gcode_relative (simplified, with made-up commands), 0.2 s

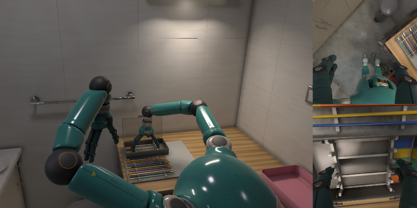R 582 -421 37, 4 4 -100, 72 69 6, 126, tips 0 -81 142, 12 80 143, -12 80 143. L 422 123 339, 0 0 -100, 0 -100 0, 126, tips 0 75 145, 12 -74 147, -12 -74 147. Base. Camera -146 742 806, 46 -82 -33, -87 -50 2

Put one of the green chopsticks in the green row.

G4 P0
